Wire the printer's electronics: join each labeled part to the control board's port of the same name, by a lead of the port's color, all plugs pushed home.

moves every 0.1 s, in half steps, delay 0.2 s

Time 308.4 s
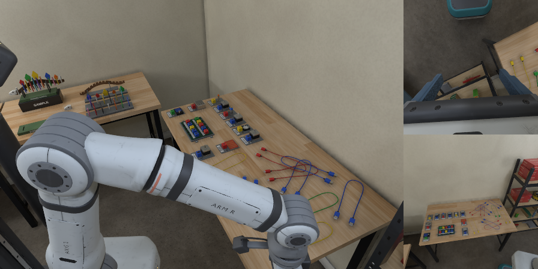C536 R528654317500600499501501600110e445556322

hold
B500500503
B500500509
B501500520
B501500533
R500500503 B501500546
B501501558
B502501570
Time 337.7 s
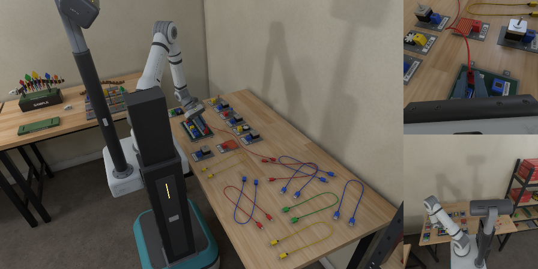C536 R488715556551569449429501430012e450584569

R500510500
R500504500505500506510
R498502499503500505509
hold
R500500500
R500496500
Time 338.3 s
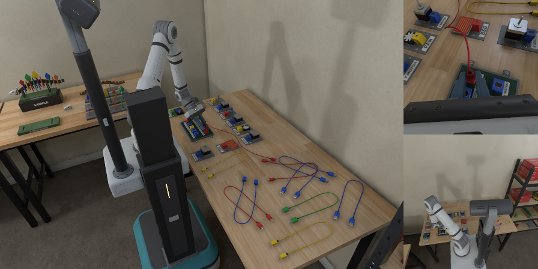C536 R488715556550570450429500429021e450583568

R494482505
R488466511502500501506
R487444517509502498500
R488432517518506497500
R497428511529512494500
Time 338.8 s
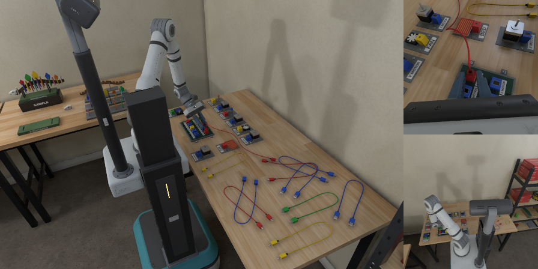C536 R486708558550572451429502430026e446577563

R511434499538518493500
R536450478540532491500
R558468459538544491500
R576484444538554493500
R582494435538560493500
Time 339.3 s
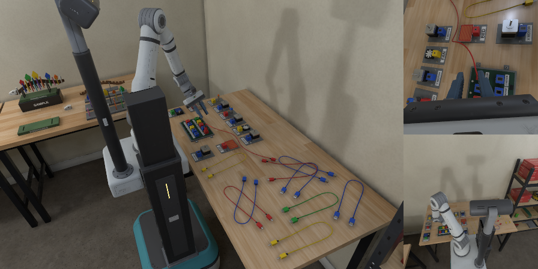C536 R492694555546581464416526452027e443563541

R589506429538564491500
R595520428536564490500
R595534427536564492500
R595544427534564491500
R595544427534560491500
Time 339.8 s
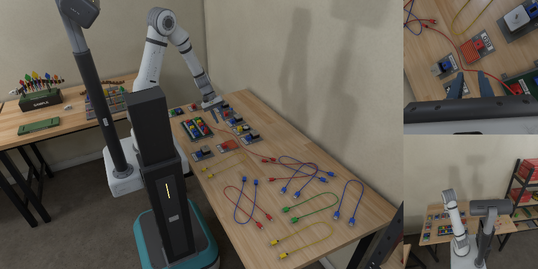C536 R514697537533590472409538514027e457563528

R597538429533558487500
R602522426534556483500
R606510426536556479500
R609502422536554478500
R609500422537550476500
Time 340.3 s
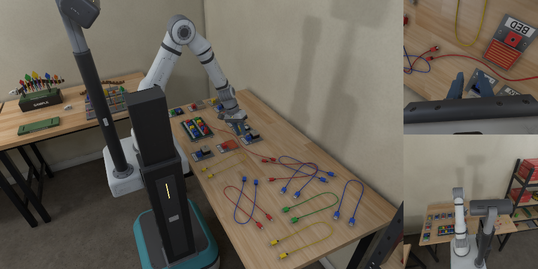C536 R540704518532593484435534568027e475570516

R609498424535546475500
R606498428534542477500
R594502437532536478500
R581506447531528482500
R559518466524520489500
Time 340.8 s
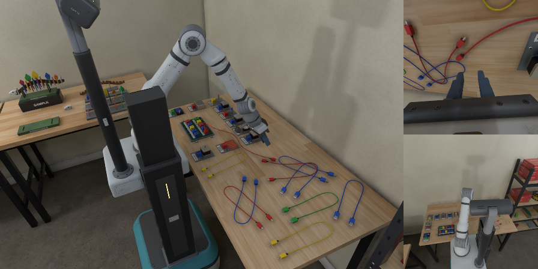C536 R566705499547588497474517595027e486577502

R538532478516514494500
R519536491511510499500
R507532498506506502500
R502518501504502501500
hold
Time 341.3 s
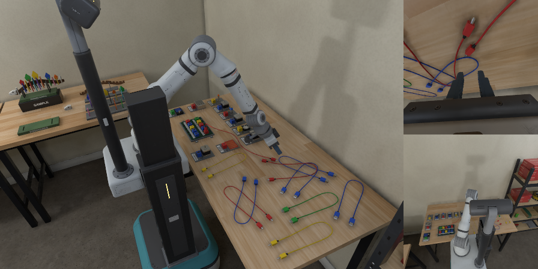C536 R575712493551586503488504599027e494584496

hold
R498500501
hold
hold
R499490502511512493500
R499482504519524487500
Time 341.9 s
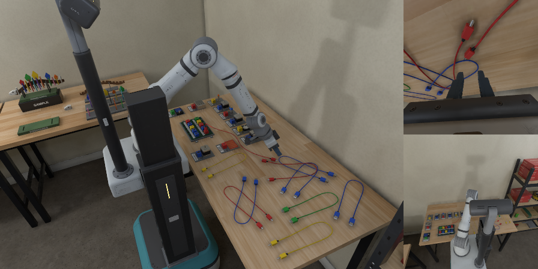C536 R575713494551586504488503599027e494585496

R495484503522532484500
R488496505519534485500
R482504505512534487500
R480508502504536487500
R481510501495536488500
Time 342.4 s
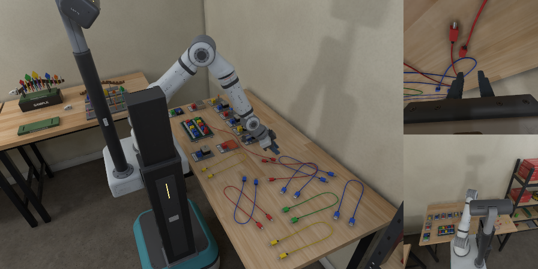C536 R573711495562578502513487598027e492583497

R482512497490536491500
R485516493485536495500
R488520490482538497500
R492528491484532499500
R496534493487522500500
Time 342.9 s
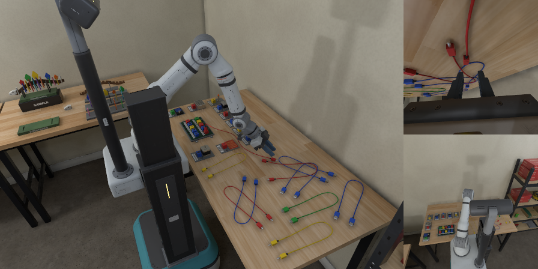C536 R569714494564572474542494590027e496586507

R500532494493512502500
R503526497498506501473
R502514499
R500506500
hold
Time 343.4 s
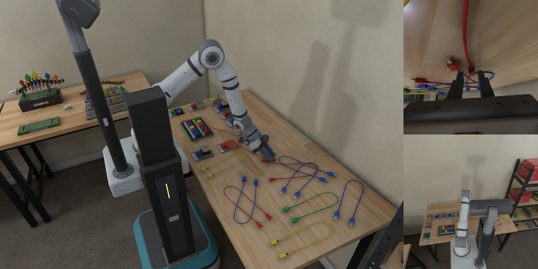C536 R569721492560571463552500585021e501593511

R500500500
hold
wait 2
R500480500501502498500
R499460502504506495500
R498440508515520486500
